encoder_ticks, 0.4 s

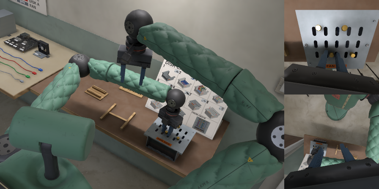R joints 150 31 -96 112 -34 95 -128, 430 -4 482, 0 0 -100, -47 88 0, 54. L joints 99 21 -89 106 99 -92 -105, 667 -94 95, 0 0 -100, -18 -98 0, 25. Torso joints 506. Base. Camera -243 -410 1034, 70 37 -61, 55 -82 13
3755,2397,953,3320,1665,3127,596,54,3173,2285,1038,3256,3173,1000,856,25,506,0,0,2048

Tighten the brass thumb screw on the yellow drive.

3755,2397,953,3320,1665,3127,596,54,3172,2287,1039,3257,3171,1004,856,0,506,0,0,2048
